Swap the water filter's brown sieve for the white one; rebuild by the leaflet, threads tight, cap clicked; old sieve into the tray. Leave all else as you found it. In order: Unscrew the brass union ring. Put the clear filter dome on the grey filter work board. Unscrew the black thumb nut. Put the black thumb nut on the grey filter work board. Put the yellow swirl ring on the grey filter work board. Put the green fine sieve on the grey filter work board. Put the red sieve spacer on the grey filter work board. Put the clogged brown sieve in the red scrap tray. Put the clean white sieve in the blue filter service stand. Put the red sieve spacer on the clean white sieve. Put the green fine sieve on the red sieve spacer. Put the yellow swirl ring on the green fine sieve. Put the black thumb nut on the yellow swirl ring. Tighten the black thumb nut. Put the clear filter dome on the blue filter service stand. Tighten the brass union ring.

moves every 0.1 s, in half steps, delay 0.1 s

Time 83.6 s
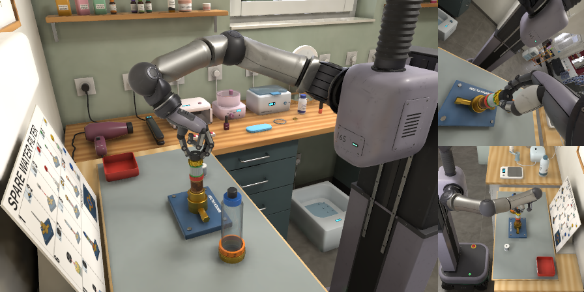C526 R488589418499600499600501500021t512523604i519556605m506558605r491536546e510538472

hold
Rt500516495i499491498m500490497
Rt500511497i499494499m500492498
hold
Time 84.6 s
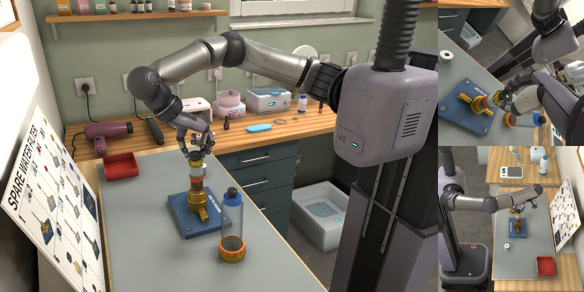C526 R488589418500600500597500524023t512522604i520556605m505558606r491536546e510538467

R502498498500558500500t500497500i499504500m500503500
R502498498500590500500t500496500i500505500m500504500
R502498498500618500500t500492500i500509500m500507500r500499504
R502498500500638500500i500506500
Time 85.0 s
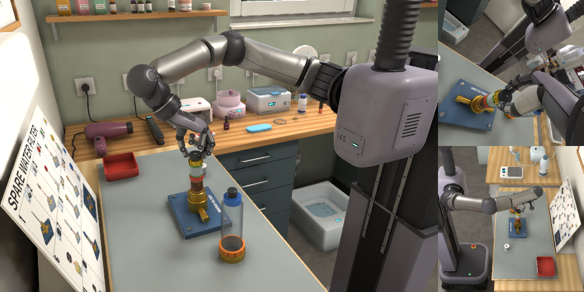C526 R488589417500600500600500500029t512519604i519560605m506561606r491536546e510538471

R502498500500648500500i500504500r500499504
R504498499500650500500r500499505
R504498499498652500500t501500500
R504496497498652500500r501499504
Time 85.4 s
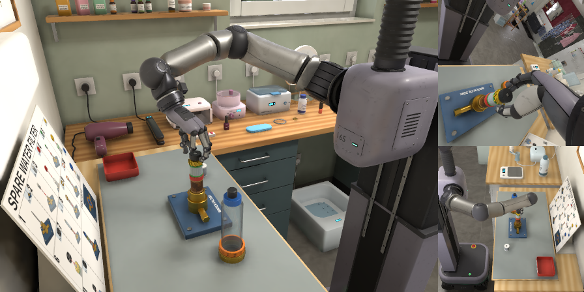C526 R488589418499600501573501432042t512512604i519566605m506567606r491535551e516536487

R504496497496652499500e568468582
R504496497496648499500
R505496495496642499500
R503496494496632499500
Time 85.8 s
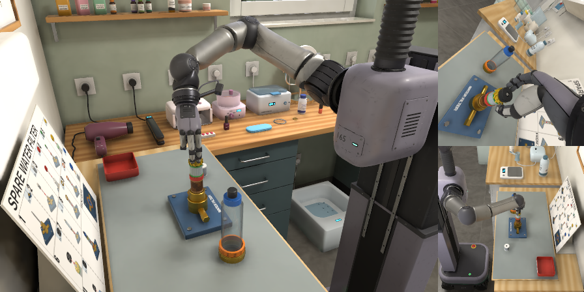C526 R488589418500600502502502400041t513513604i519566605m506567606r492534555e525531500

R503496494496622501500
R502496498496616501500e598334354
R502496502496612501500e607348316
R499494504496610501500e613382289
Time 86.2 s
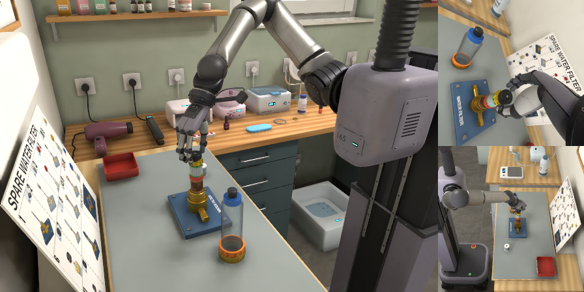C526 R489589417500600501440501420041t513513604i519566605m506567606r492534555e537509490

R500496502498614502500
R500496500500626502500
R500498500500638502500e574492324
R500498498500646502500
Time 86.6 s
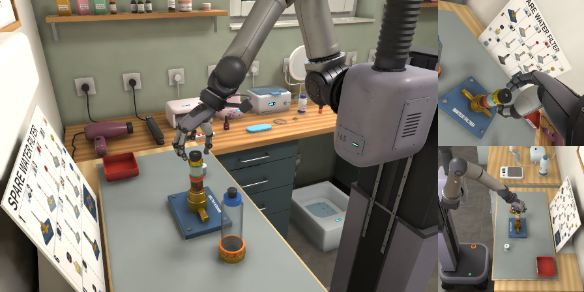C526 R489589418501600500405501468041t513513604i519566605m506567606r492534555e554494458

R500500498500650502500e498524405
R502502498500650500500e462532436
R504502497500650500500e433538459
R504500499500652500500e427546458
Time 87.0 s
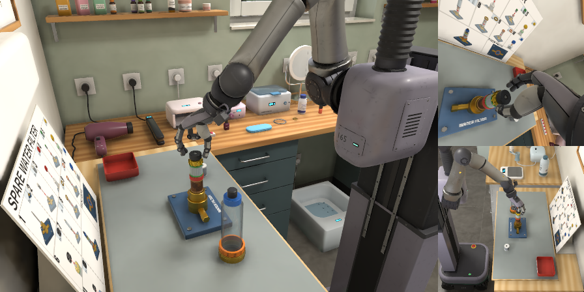C526 R488588418500600499410500544041t513513604i519566605m506567606r492534555e557496441

R504500499502652500500
R504500499502652498500e432558447
R504500497502644498500
R504500497502626498500
